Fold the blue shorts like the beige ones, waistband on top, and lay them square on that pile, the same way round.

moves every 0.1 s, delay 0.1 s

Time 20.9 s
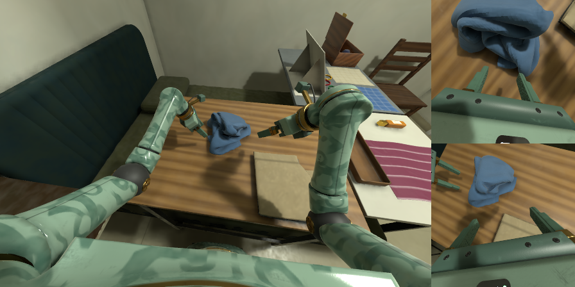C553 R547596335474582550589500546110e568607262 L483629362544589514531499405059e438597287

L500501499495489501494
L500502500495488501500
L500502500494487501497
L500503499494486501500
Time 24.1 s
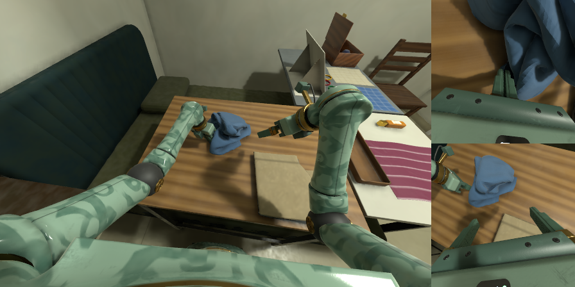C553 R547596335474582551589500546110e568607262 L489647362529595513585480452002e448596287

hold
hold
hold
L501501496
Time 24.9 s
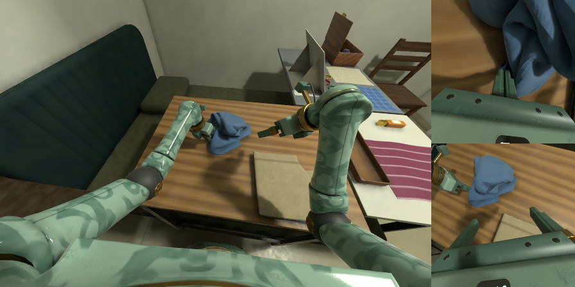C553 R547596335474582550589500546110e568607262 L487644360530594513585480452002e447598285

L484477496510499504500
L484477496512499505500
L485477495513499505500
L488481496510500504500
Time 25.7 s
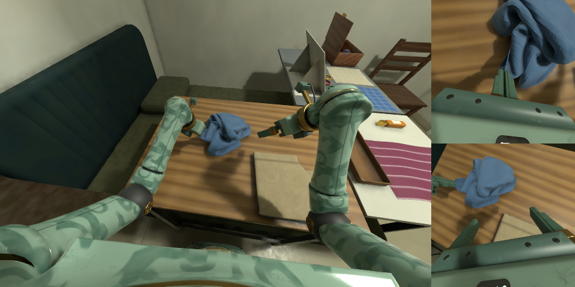C553 R547596335474582550589500546110e568607262 L478629357521591536587499450002e440606276

hold
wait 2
L502493499502500499500
L504485498504500499500
L506478496505500498500
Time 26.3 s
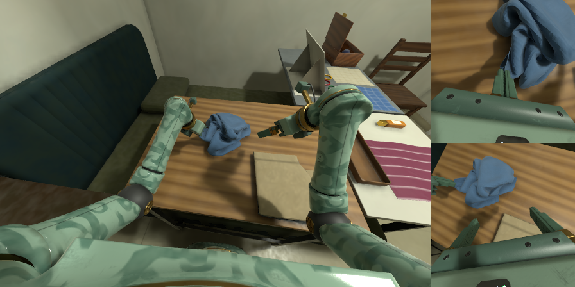C553 R547596335474582550589500546110e568607262 L478627357522590538587500451002e441606275

L508473496506500497500
L510468495507500496500
L511465495507500495500
L510465495507500495500
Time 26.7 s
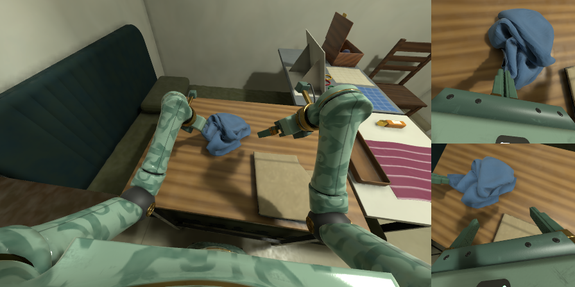C553 R547596335474582550589500546110e568607262 L481617356525586545587500451002e443607274

L511465495508500496500
L511464494508501496500
L511464494508501495500
L511464494508502495500
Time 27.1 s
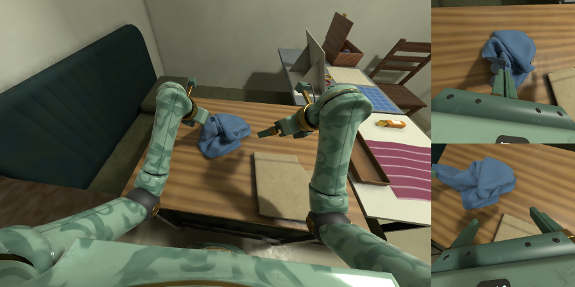C553 R547596335474582550589500546110e568607262 L486602354531579554587500450002e446606274

L511465494508502495500
L512465494508502495500
L512465494509502495500
L511466494508502495500
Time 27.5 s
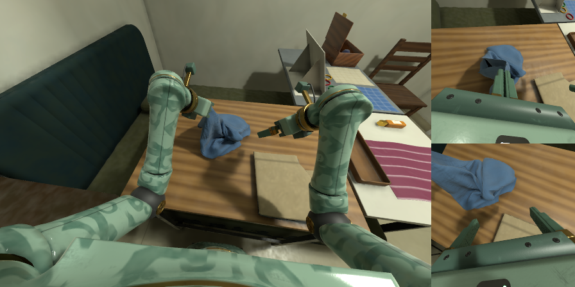C553 R547596335474582550589500546110e568607262 L490587351538569562586499448002e450605276

L510469494507501495500
L508475495506501497500
L506482496505501498500
L503489498
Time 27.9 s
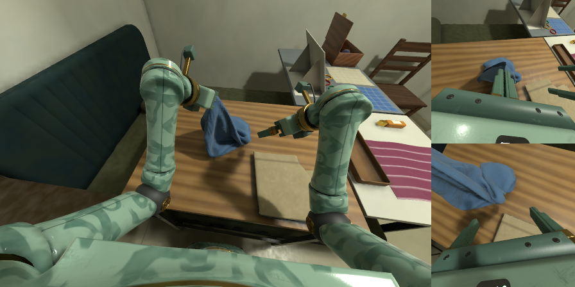C553 R547596335474582550589500546110e568607262 L495574349543560568585500447002e454602278

hold
hold
hold
hold
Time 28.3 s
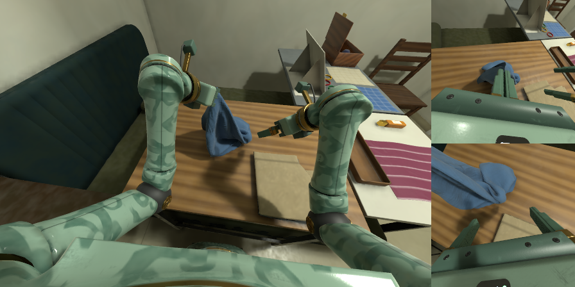C553 R547596335474582550589500546110e568607262 L495572349544558569584500446002e454602278

hold
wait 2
R500498499e505499499 L500498499
R500494499501500500500e520492498 L500495499
R500489499e532483498 L500489499e501490498
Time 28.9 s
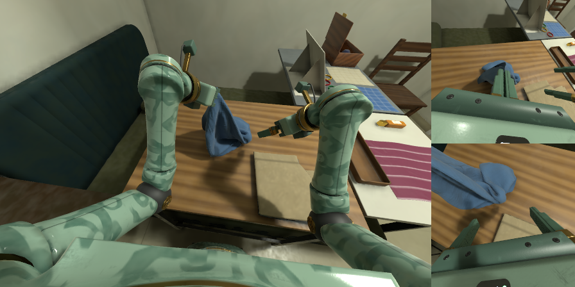C553 R547596335474582551589500546110e572607262 L496572349544558569584500446002e454602278

R500483499e534473497 L500483498e501484497
R500479499e532466497 L500478498e500479497
R499474499e531462498 L500474499501500499500e500475498
R499472499e528461500 L499472499e501474500
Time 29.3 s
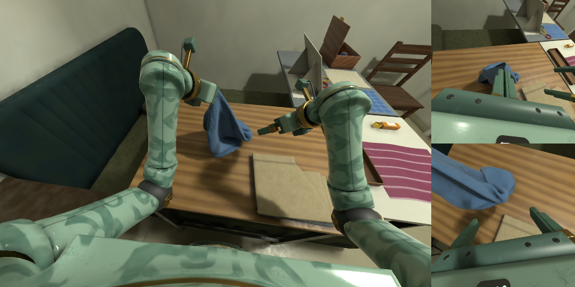C553 R547595338474582551589500546110e583604264 L496571351544558569584500446002e455602280

R500475499500499500500e520465499 L499475499e499476500
R500478500e514469497 L500478499e498477499
R500479500e511470497 L500479499e498477498
R500480499e509472496 L499479499e497478498
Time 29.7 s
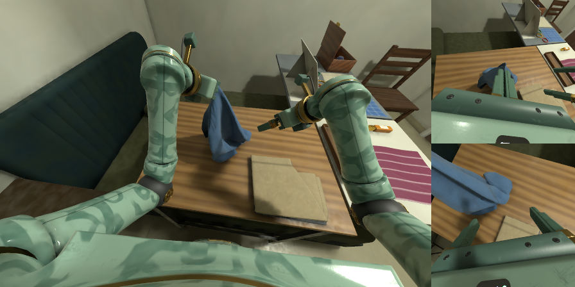C553 R547594340474582551589500546110e592597267 L496570354544557569584500446002e455601282

R500480499e509472497 L499479499e497478498
R499480499e509472497 L500479500e498478498
R500479500e509471497 L500479500e498477499
R500478500e508471498 L500478499e498477499
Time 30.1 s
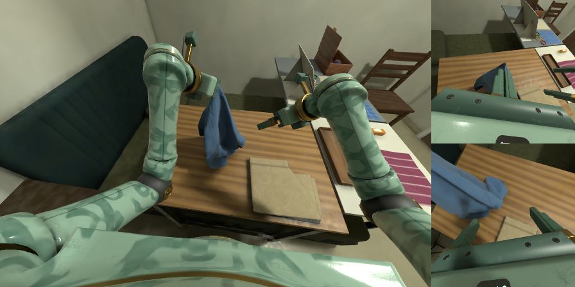C553 R547594343474582551589500546110e596594268 L496570357544557569584500446002e454600284

R500479499e507472497 L500479499e498478498
R499479499e508471498 L500478499e498477499
R500479499e508471498 L500479499e498478499
R500480500e507472498 L500479499e498478499
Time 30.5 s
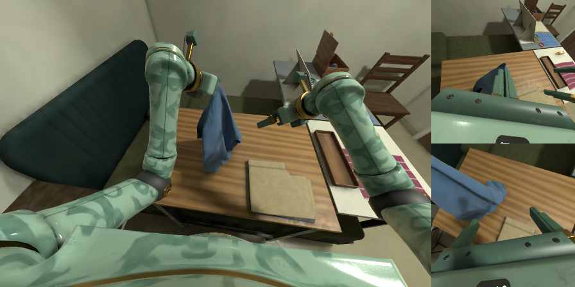C553 R547594345474582551589500546110e599590269 L496570358544557569584500446002e454600285

R500480500e506472498 L499480500e497478499
R500479499e507471498 L499480500e497478499
R499480499e507470498 L500480499500500500500e498478499
R500481500e508470498 L500481499e497479499
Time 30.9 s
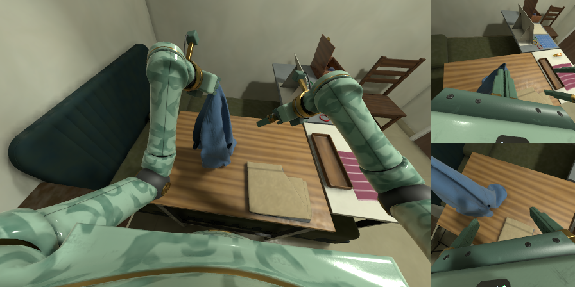C553 R548595347474582551589500546110e603584270 L496571360544558569584500446002e453598286

R500484500e507472497 L500484499e495481498
R500490499e507477497 L500489499e496486498
R499495499e506485499 Le497493499
Re504494500
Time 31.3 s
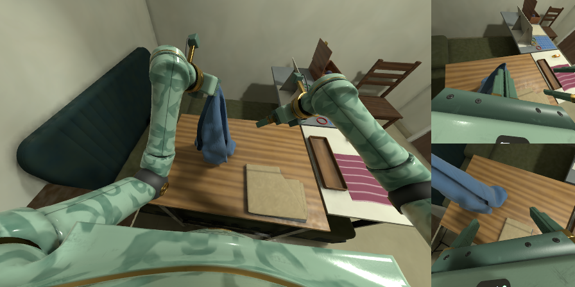C553 R548597348474582551589500546110e606582271 L497573361544558569584500446002e451599286

hold
hold
hold
hold
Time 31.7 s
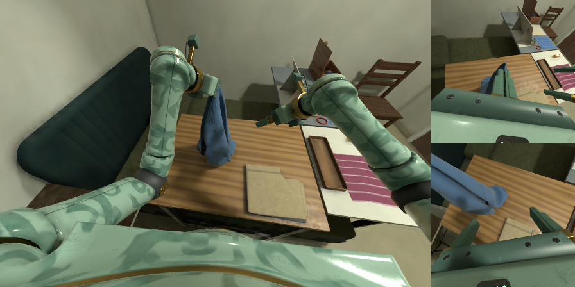C553 R548597347474582551589500546110e606581271 L497573361544558569584500446002e451599286

hold
hold
hold
hold
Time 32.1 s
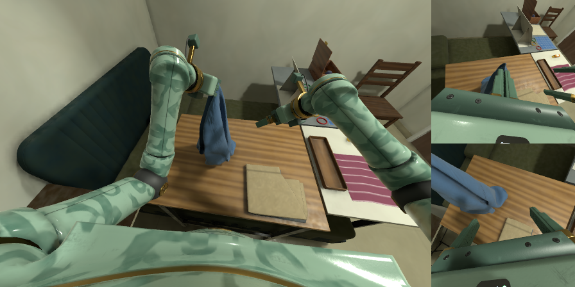C553 R548597347474582551589500546110e606581271 L497573361544558569584500446002e451599286

hold
hold
hold
hold
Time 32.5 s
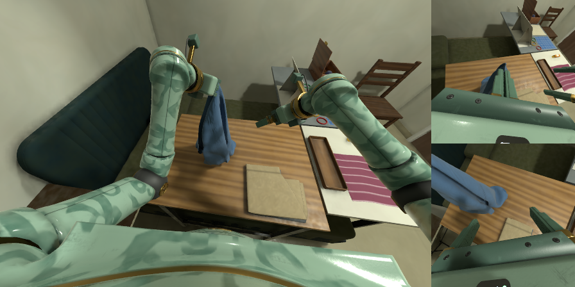C553 R548597347474582551589500546110e606581271 L497572361544558569584500446002e451599286

hold
hold
hold
hold
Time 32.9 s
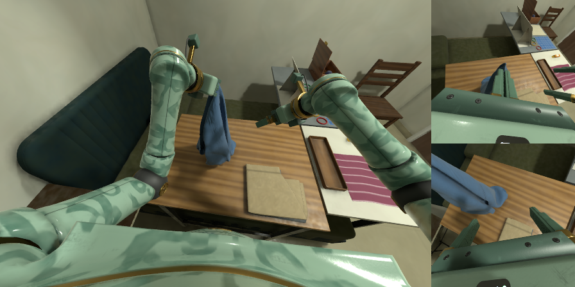C553 R548597347474582551589500546110e606581271 L497572361544558569584500446002e451599286

hold
hold
hold
hold
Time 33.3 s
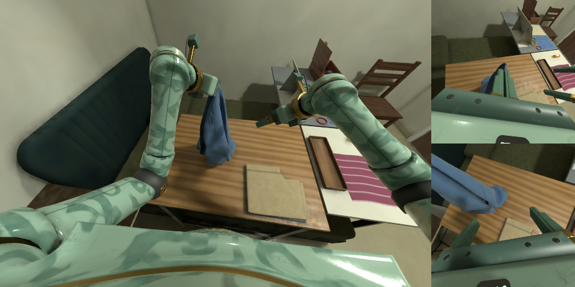C553 R548597347474582551589500546110e606581271 L497572361544558569584500446002e451599286

hold
hold
hold
hold
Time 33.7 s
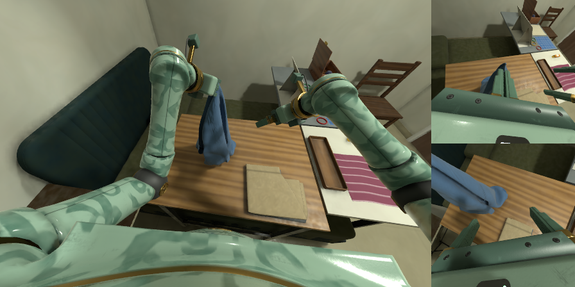C553 R548597347474582551589500546110e606581271 L497572361544558569584500446002e451599286

hold
hold
hold
hold
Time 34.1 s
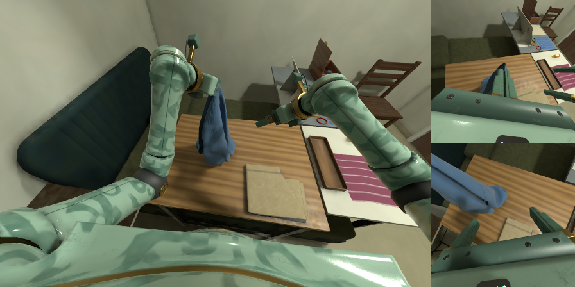C553 R548597347474582551589500546110e606581271 L497572361544558569584500446002e451599286

hold
hold
hold
hold
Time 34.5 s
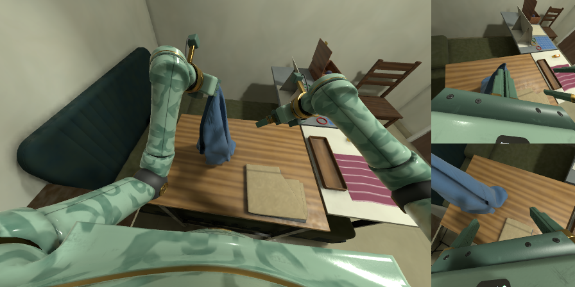C553 R548597347474582551589500546110e606581271 L497572361544558569584500446002e451599286

hold
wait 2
R500498500 L500497500
R500493500e504488500 L500492500e500493501
R500487499e506479500 L500487499e498487500
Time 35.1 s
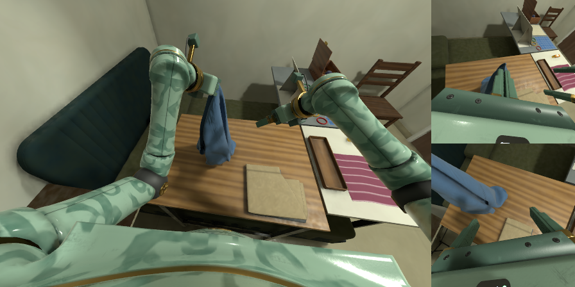C553 R548596348474582551589500546110e607580271 L497572361544558569584500446002e451598286

R500482499e505474499 L499482498e497482500
R500479498e504473499 L499478498e498479500
R500474499e504470500 L500473499e500475502
R500474500e503470501 L500473499e500475502
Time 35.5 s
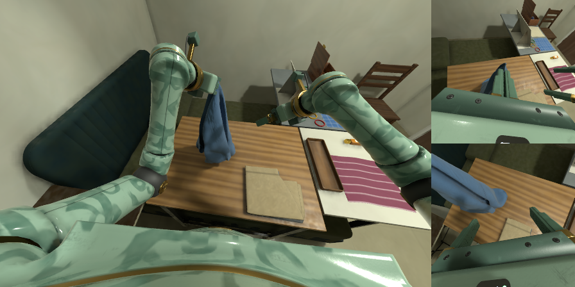C553 R548596348474582551589500546110e609578272 L497571362544558569584500446002e451599287

R500476500e502473500 L500477499e499477501
R500478499e502475499 L500479500e498478500
R500479499e502476499 L500478499e498478500
R500478500e502475500 L499477499e499478500
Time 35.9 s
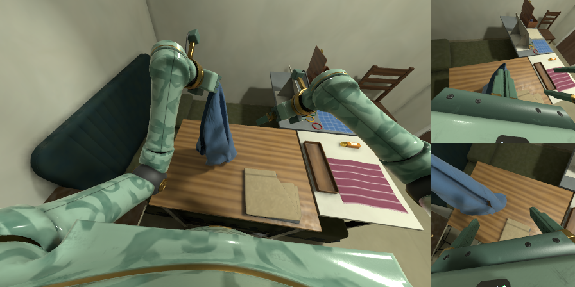C553 R548595349474582551589500546110e610575273 L497571363544558569584500446002e450598288

R500478499e501476500 L499477499e499478501
R499479499e501477500 L500479499e499479500
R499479499e501477500 L500478499e499479501
R500480500e501478500 L500479499e499479501
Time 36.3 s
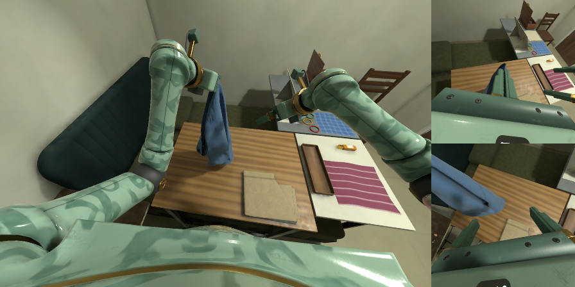C553 R548595349474582551589500546110e610574273 L497571363544558569584500446002e450598289

R500481499e501479499 L500480499e498480500
R500480499e501478499 L500480500e498480500
R500479499e501477500 L499479499e498479500
R500479500e501477500 L499479499e498479500
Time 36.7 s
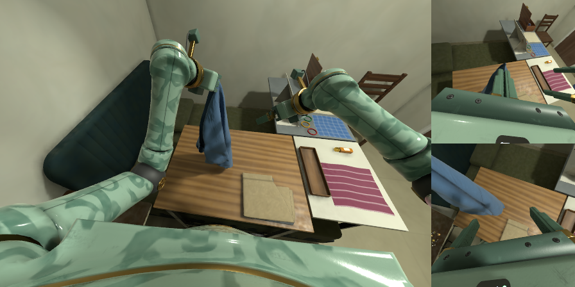C553 R548595350474582551589500546110e611573273 L497571364544558569584500446002e449598289

R499479500e501477500 L500479499e498479500
R499478499e502476500 L500478499e499478501
R500479499e502476500 L500477499e499478501
R500479499e502477499 L500478499e498478501
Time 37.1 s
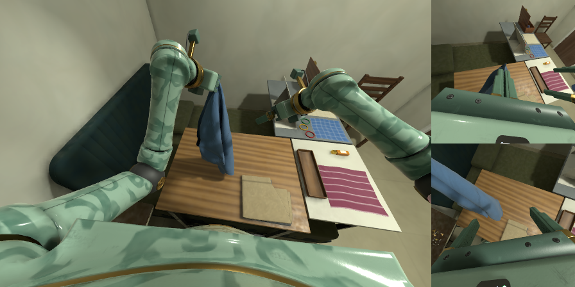C553 R548595350474582551589500546110e611572273 L497571364544558569584500446002e449598289

R500481499e501478499 L500481499e496480500
R500486499e501480498 L500485499e495482498
R500492500e501486499 L499491499e496489499
Re501493500 L499496499e497496500
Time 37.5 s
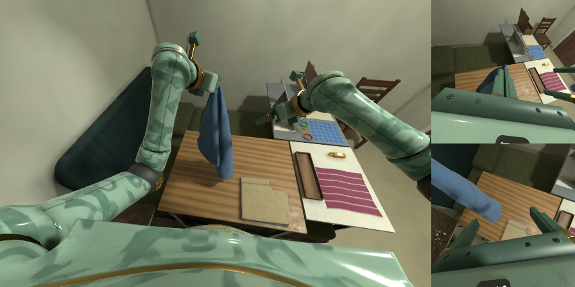C553 R548597350474582551589500546110e612571273 L497572364544558569584500446002e447598289

hold
hold
hold
hold
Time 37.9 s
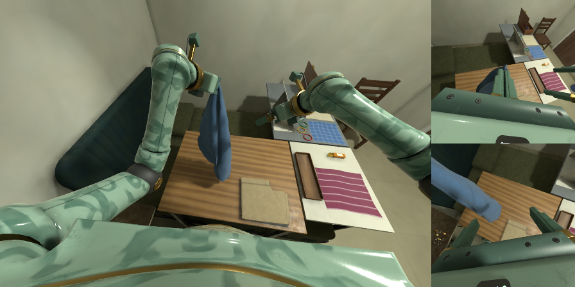C553 R548597350474582551589500546110e612570273 L497573364544558569584500446002e446597289

hold
hold
hold
R500499499
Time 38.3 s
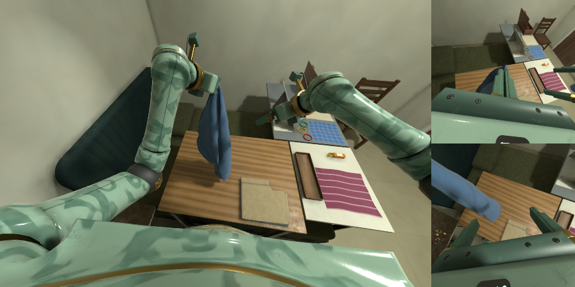C553 R548597350474582551589500546110e612570273 L497572364544558569584500446002e446597289

hold
hold
hold
hold
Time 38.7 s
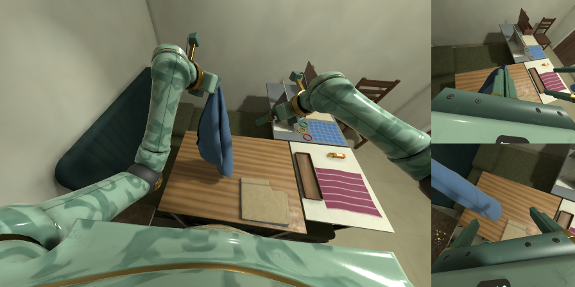C553 R548597350474582551589500546110e612569273 L497572364544558569584500446002e446597289

hold
hold
hold
hold
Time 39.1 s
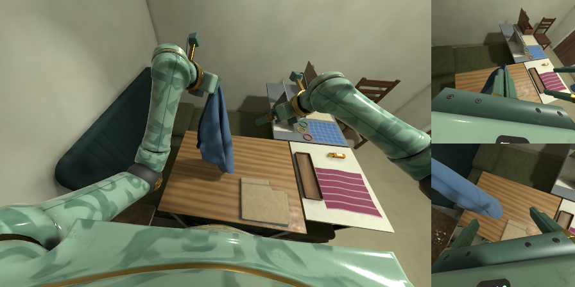C553 R548597350474582551589500546110e612569273 L497572364544558569584500446002e446597289

hold
hold
hold
hold
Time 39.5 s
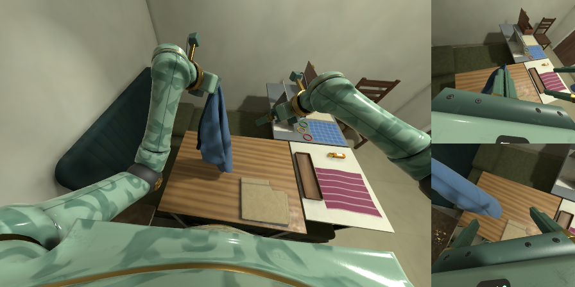C553 R548597350474582551589500546110e612569273 L497572364544558569584500446002e446597289

hold
hold
hold
hold
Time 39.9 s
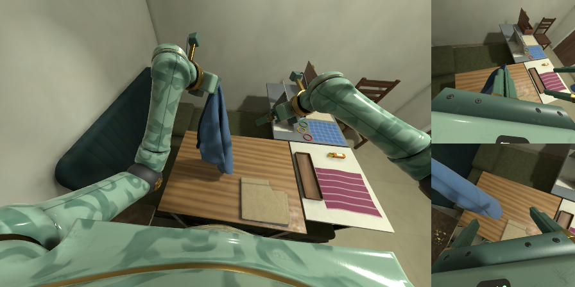C553 R548597350474582551589500546110e612569273 L497572364544558569584500446002e446597289

hold
hold
hold
hold
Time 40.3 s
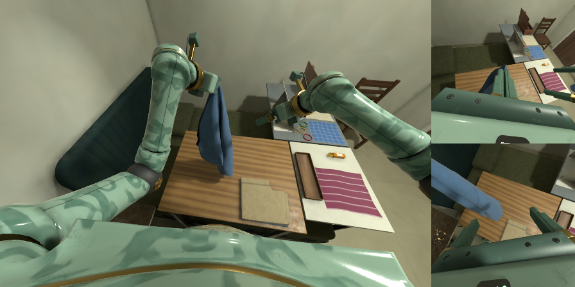C553 R548597350474582551589500546110e612569273 L497572364544558569584500446002e446597289

hold
hold
hold
hold
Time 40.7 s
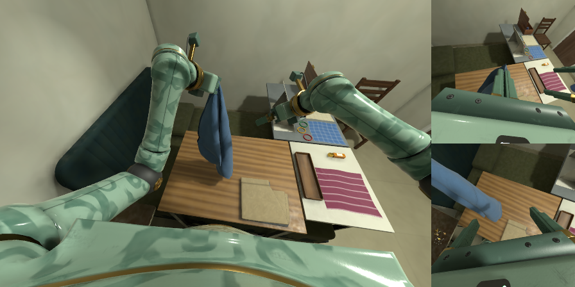C553 R548597350474582551589500546110e612569273 L497572364544558569584500446002e446597289

hold
hold
hold
hold
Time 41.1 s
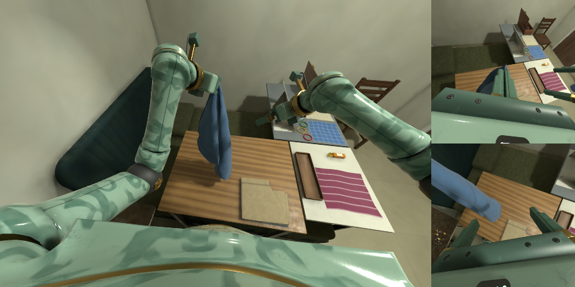C553 R548597350474582551589500546110e612569273 L497572364544558569584500446002e446597289

hold
hold
R499501498500499500500 L500499499501502502500
R499503497 L499499499501504505500
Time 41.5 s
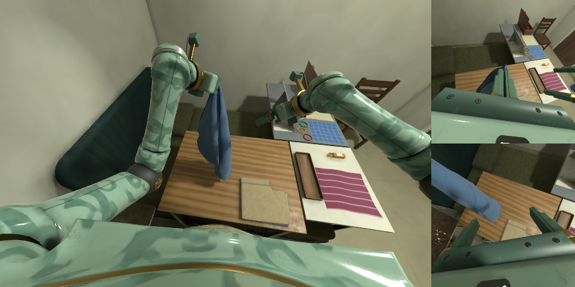C553 R548597350474582551589500546110e612569273 L497572364544558569584500446002e446597289

R498506497501499501500 L499500498502506507500
R498508496501498501500 L499500498502508509500
R498509495 L499500498502509510500
R499509495501498500500 L498500498502509511500
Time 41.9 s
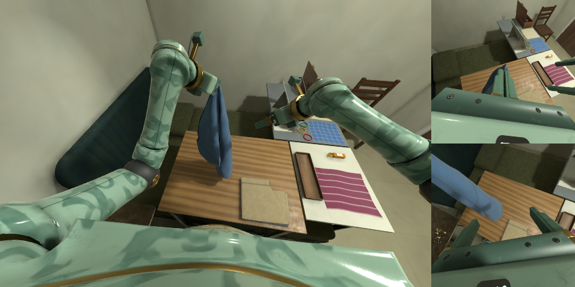C553 R547600349472581551588500548110e613571272 L496573363544561566578511438002e445596291

R498510495501498500500 L498500498503509511500
R498510495501498501500 L498500498503510512500
R498510494501498501500 L498500497503510512500
R498510494501498501500 L498500497503510511500
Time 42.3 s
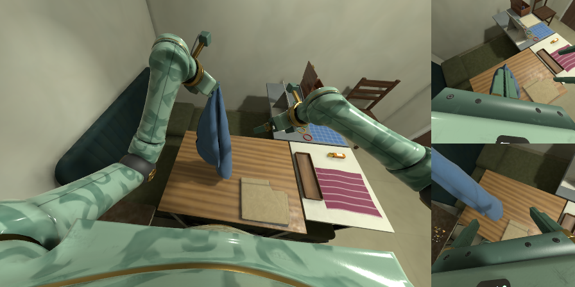C553 R546604347470581551586501550110e613573269 L496573363542566562565526428002e442593294

R497509495501498501500 L498500498502510511500
R498509495 L498500498502510512500
R498510495500498500500 L498500498503509512500
R498511495500498500500 L498501498503509511500
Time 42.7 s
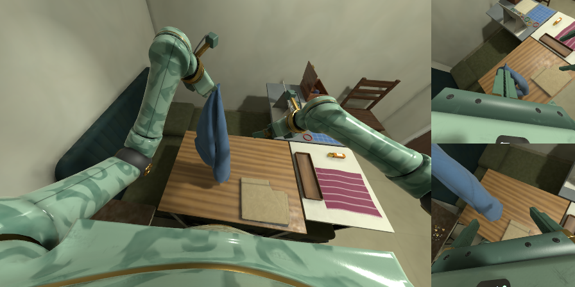C553 R545609345468580551585501553110e614576266 L495574362538572558546540421002e439589298

R498510495501498501500 L498500498502510511500
R498510494501498501500 L497500498502510511500
R498509494501498501500 L498500498503510511500
R498510495501498500500 L498501497503510511500
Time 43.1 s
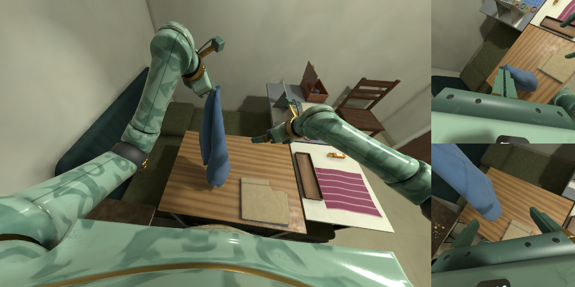C553 R545613343465579551583501555110e614578264 L494575362535575556529548417002e438587299

R498510495501498500500 L498500498503511510500
R497510495501498501500 L498500498502512509500e499496503
R498510494501498501500 L498500498502512509500
R498510495501498501500 L499500497503512509500
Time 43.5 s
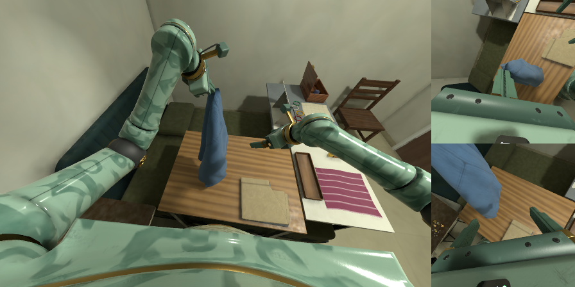C553 R544618341463578551581501558110e614580261 L493575361533579552505554416002e436584301

R498510494501498501500 L499500497503512509500
R498510494501498500500 L498500498502512509500
R498510495501498500500 L498500498502512509500
R497510495500498501500 L498501498502512509500
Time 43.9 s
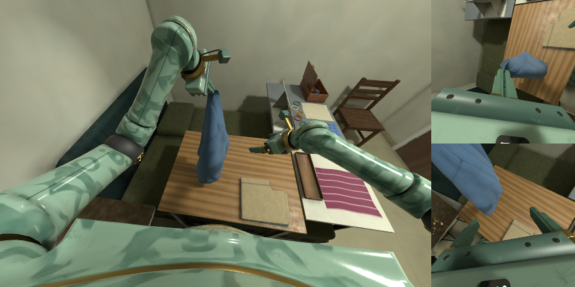C553 R543622339461577551580500560110e614581259 L493576360531581550485556418002e435583302

R497510495500498501500 L498500498503512509500
R498510495501498501500 L498500498503512509500
R498510494501498501500 L498500498502512509500
R498510494501498500500 L498500497502512509500
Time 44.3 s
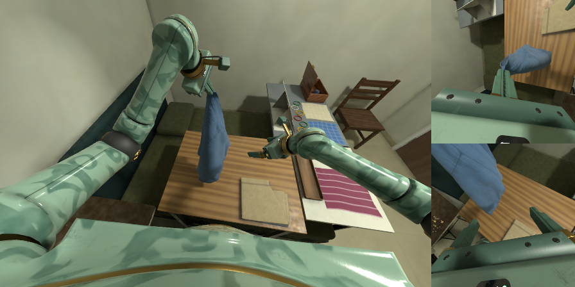C553 R542627337458576550578501563110e614584257 L492576360529584547461555426002e433580304

R498510495501498500500 L498500498503512509500e501498501
R498510495501498501500 L498500498503512509500
R498511494501498501500 L498501498502512509500
R498510494501498500500 L498500498502512509500
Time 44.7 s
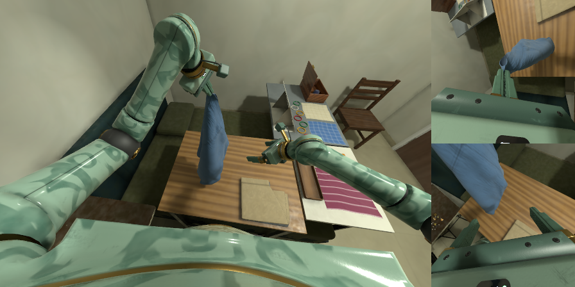C553 R541631335456575550576501565110e614585255 L491577359526585545443552436002e433579304

R498510495501498501500 L498500498502513508500
R497510495501498501500 L497500498502513507500
R498510495501498501500 L498500497501513507500
R498510494501498500500 L498500497501513507500
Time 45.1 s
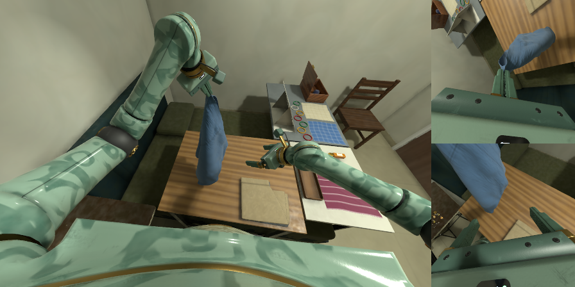C553 R540636333454573550574501568110e614587253 L490578359524587542425544451002e432577305

R498511494500498500500 L499500498502514507500e492492503
R498510495500498501500 L498501498502514507500
R498510495501498501500 L498501498501513507500
R498510494501498501500 L498500498501513507500
